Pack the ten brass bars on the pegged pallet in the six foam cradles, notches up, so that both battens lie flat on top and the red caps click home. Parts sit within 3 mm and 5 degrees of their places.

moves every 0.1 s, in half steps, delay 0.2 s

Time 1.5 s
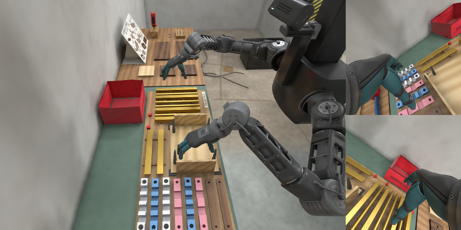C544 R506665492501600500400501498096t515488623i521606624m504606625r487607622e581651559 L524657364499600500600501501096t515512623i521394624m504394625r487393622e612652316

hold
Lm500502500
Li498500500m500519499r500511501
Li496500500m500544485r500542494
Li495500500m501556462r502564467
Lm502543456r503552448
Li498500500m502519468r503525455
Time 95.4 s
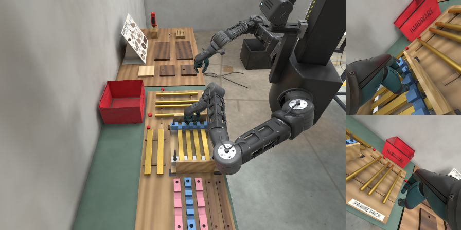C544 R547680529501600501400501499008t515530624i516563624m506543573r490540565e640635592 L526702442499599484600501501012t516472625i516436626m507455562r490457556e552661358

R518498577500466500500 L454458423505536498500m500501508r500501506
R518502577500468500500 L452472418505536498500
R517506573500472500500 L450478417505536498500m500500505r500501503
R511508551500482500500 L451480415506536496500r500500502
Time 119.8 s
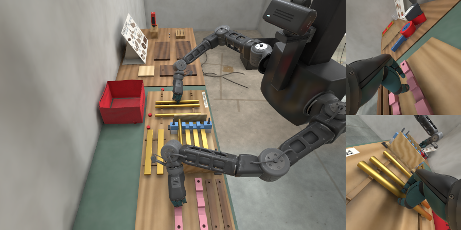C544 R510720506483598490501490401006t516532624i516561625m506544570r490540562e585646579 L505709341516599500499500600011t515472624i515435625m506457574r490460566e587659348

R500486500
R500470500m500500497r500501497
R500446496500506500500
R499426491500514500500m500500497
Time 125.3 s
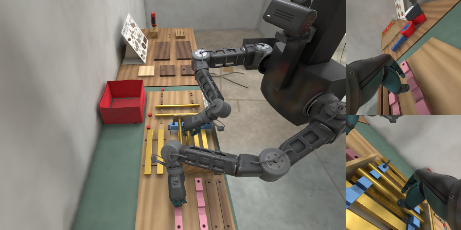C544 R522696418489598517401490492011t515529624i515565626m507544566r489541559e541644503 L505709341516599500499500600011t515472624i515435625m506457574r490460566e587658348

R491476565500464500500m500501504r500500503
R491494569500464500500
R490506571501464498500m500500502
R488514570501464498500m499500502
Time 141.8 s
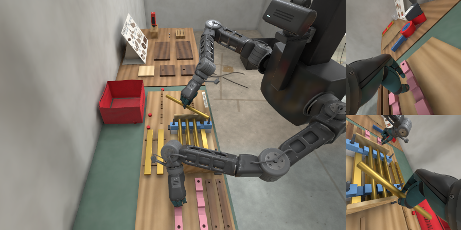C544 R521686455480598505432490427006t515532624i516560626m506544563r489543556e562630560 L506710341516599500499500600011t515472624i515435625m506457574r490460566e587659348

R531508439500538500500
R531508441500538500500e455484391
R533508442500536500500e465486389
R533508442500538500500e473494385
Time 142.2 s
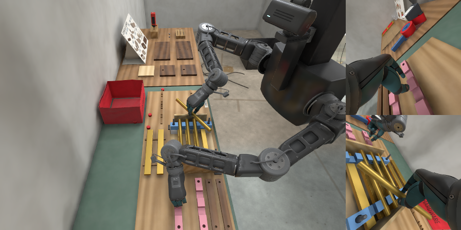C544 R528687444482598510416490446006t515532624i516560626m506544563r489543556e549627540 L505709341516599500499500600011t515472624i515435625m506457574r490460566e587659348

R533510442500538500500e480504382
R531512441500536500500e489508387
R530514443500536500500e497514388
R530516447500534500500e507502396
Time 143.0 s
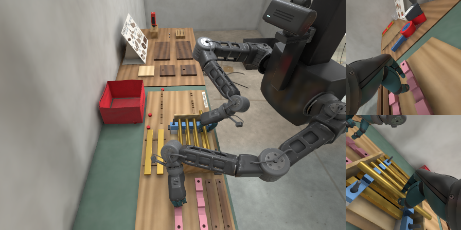C544 R541693419490598518400490498006t515532624i516560626m506544563r489543556e543626494 L506710341517599500499500600011t515472624i515435625m506457574r490460566e587659348

R500500500
hold
Lt500506500i500494500
Lt500510500i500490500
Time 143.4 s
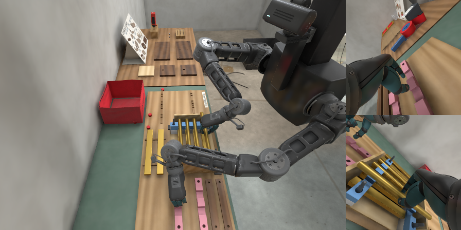C544 R542694418490598518400490499006t515532624i516560626m506544563r489543556e543625492 L506709341516599500499500600011t515472624i515435625m506457574r490460566e587659348

hold
hold
hold
hold
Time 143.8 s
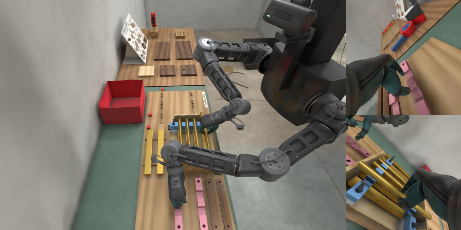C544 R542694418490598518400490498006t515532624i516560626m506544563r489543556e543625492 L505709341516599500499500600025t515481624i515426625m506457574r490460566e587658348

L500502500
R498506499 L500512500
R498514499 L500524500498500499500
R498530499500502500500 L499530502
R500542500 L499530502
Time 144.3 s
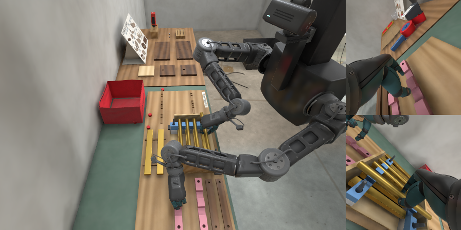C544 R542695418490598518400490498006t515532624i516560626m506544563r489543556e543626492 L505711341516599500499500600026t515482624i515425625m506457574r490460566e587659348

R500542500 L500526500
R500534500 L500520500
R500526500 L500510500
R500520500
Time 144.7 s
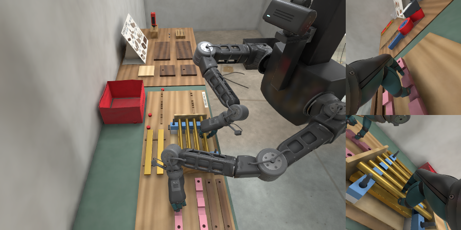C544 R542704418490598519400490499006t515532624i516560626m506544563r489543556e543630491 L505717341517599499499501600026t515482624i515425625m506457574r490460566e587662350

R500510500 L498500499
hold
L500500500
hold
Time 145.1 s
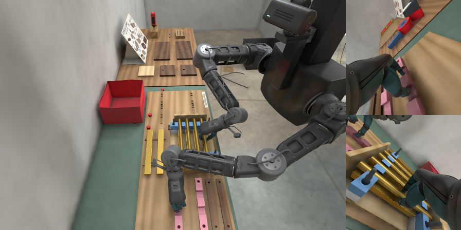C544 R542707418490598519400490499006t515532624i516560626m506544563r489543556e543633490 L505718342517599499499501600026t515482624i515425625m506457574r490460566e587662350

R500502500t502509498i501492498 Lt501494500i500505500
Rt500503499i500497499
Rt500499500i500501500 Lt500495500i500505500
Rt500497500i500503500 Lt500501500
Rt500496500i500503500 Lt500496499i500505499
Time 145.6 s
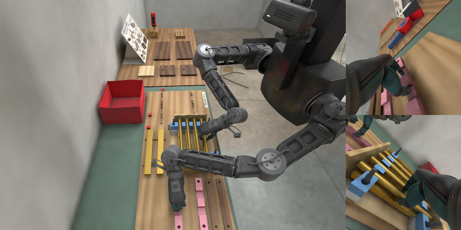C544 R542707418490598518400490499006t515532624i516561626m506544563r489543556e543633490 L505718341517599499499501600023t515479624i515427626m506457574r490460566e587662350

Rt500497500 Lt501492498i501509498m500500497r500499498
Rt500499500i500502500m500499503r500499503 Lt501487497i501511497r500500497
Rm500499504r501498506 Lm500500497
Rm500499508r501497507 Li501511498m500500497r500500497
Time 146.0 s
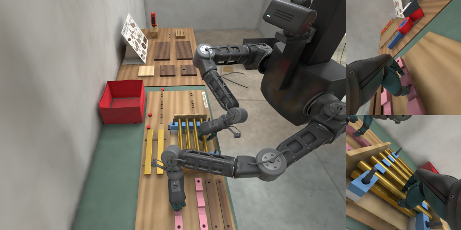C544 R542707418490598519400490499012t515528624i515564626m506544562r489543556e543633490 L505718341517599499499501600020t515478624i515430625m506457574r490460566e587662350

Rr501499506 Lt501489498m500500497r500500497
Rm500500504r500500504 Lm500500497
Rm500500502r500500503 Lm500500497r500500497
Ri499500500m500500502
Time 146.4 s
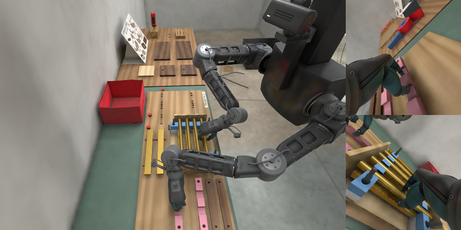C544 R542707418490598519400490499011t515528624i516565626m506543570r490540563e543633490 L505718341517599499499501600019t515477624i515430625m507457569r490460562e587662350

R500498500m500500502r500500501 L500498500m500500497r500499497
R500486500m500500502 L500486500
R499470504500498500500m500500502e500478511 L500468500
R489448519499486497500m500501502e498458544 L498442499500504500500t500489498m500499498r500499499
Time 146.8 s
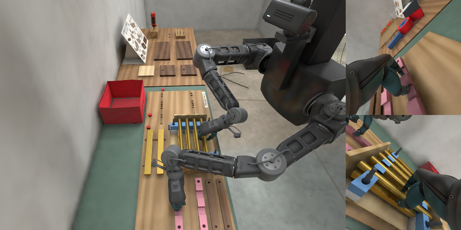C544 R542707418490598519400490499011t515528624i515566626m507543572r490540566e543633490 L505718341517599499499501600019t515477624i515430625m507457566r490460559e587662350

R477434538498474495500 L497420501500510500500
R463442563496466494500 L499408508500522500500e510458467
R454462583496464492500 L503408514501532498500m500499499r500499499e516460463
R448472592496462492500 L510422536501536498500e516468468
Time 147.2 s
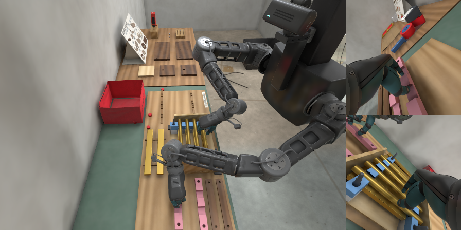C544 R540699420490598517401491492012t515528624i515566626m507543574r490540566e542625500 L505709341517599498501501600019t515477624i515430625m507456564r490458557e587658347

R448474594496462492500 L514440561503536499500e513476477
R448474594496462492500 L517460581503536499500
R446476593496464492500 L517478590500538500500
R446476593494464493500 L518490594500538500500
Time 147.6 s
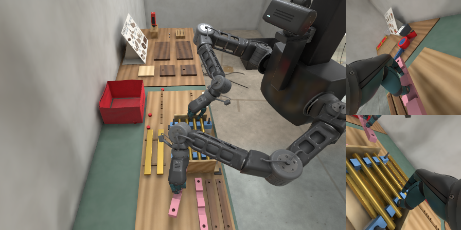C544 R529690440492599511407497462012t515528624i515566626m507544574r490540566e547623534 L507689349516599494528501596020t515477624i515430625m507455563r490457556e590650340

R447474591494462493500 L519494592501536498500e494482504
R447474591496462492500 L518496594501536498500e494474504
R447476591496462492500 L517494592500538500500
R447478591496464494500 L518496594503538499500
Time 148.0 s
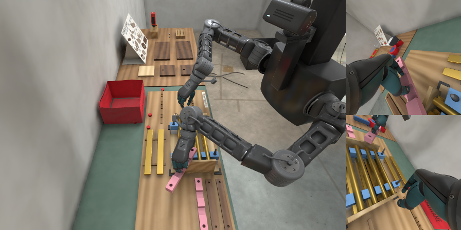C544 R518684460495600505421499438012t515528624i515566626m507544574r490540566e563628561 L511686369514599490553501585020t515477624i515430625m507455563r490457556e591649340

R451484586498466495500 L520498595503536499500
R465496559499478497500e520504516 L519498592500536500500
R482508532501490498500 L517496592500538500500
R493510512 L519496592501538498500
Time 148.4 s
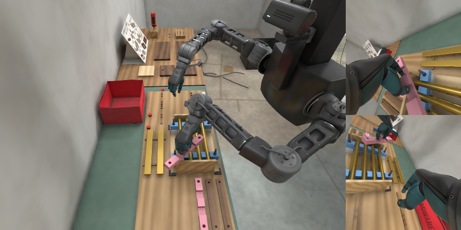C544 R507680479499600501440500420012t515528624i515566626m507544574r490540566e574634572 L516685389510599487575501566020t515477624i515430625m507455563r490457556e588648343

R499506504500500500500 L521496593501536498500
L520496595500536500500e482492532
L518496594502538501500
L519496592502538501500
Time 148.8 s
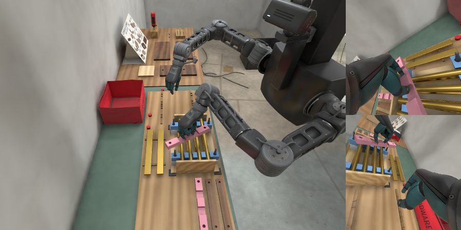C544 R505681484500600500444500417012t515528624i515566626m507544574r490540566e575634573 L519685407507598484589501546020t515477624i515430625m507455563r490457556e585648349

L519498592500536500500
L517504590500534500500
L516508583502530501500e486502537
L511510555502520501500e491498524
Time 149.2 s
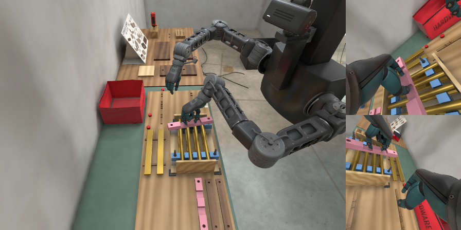C544 R505681484500600500444500417012t515528624i515566626m507544574r490540566e575634573 L524684429502598482599501516020t515477624i515430625m507455563r490457556e581647357

L507510526
R501500498 L504508508
hold
hold
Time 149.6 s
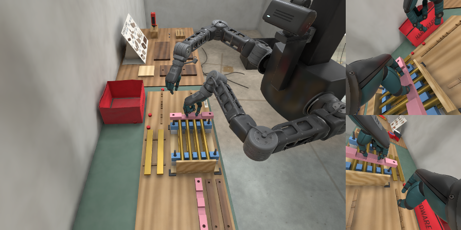C544 R505681484500600500444500417012t515528624i515566626m507544574r490540566e575634573 L527686442499598483600501501020t515477624i515430625m507455563r490457556e579647363

hold
L498506499
L498514499
L500530500503500499500
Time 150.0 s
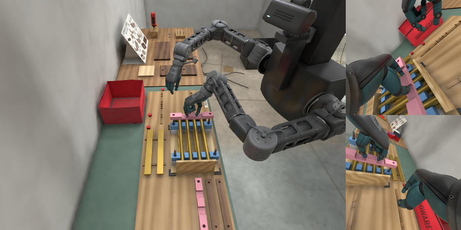C544 R505681484500600500444500417012t515528624i515566626m507544574r490540566e575634573 L527686442499599483600501501020t515477624i515430625m507455563r490457556e579648363

L501544498504500500500
L501542498
L500532500
L500524500
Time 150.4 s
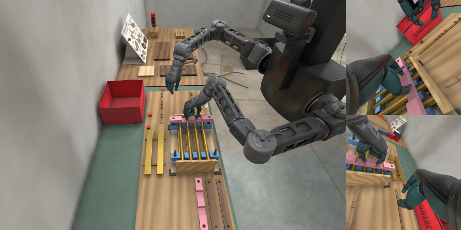C544 R505681484500600500444500417012t515528624i515566626m507544574r490540566e575634573 L526693442499599485600501501020t515477624i515430625m507455563r490457556e579651362

L500520500
L500512500
hold
hold
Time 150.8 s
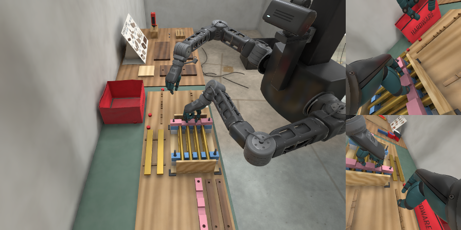C544 R505681484500600500444500417012t515528624i515566626m507544574r490540566e575634573 L526698442499599485600501501020t515477624i515430625m507455563r490457556e580654362

L500500500t501494499i501505499
Lt500499500i500499500
L500498500t500502500i500498500
L500494500t500504500i500496500
L501482496500502500500t500504500
L500472487500506500500i500497500m500500501
L503470458500518500500t500501500m500501505r500502505e518478447
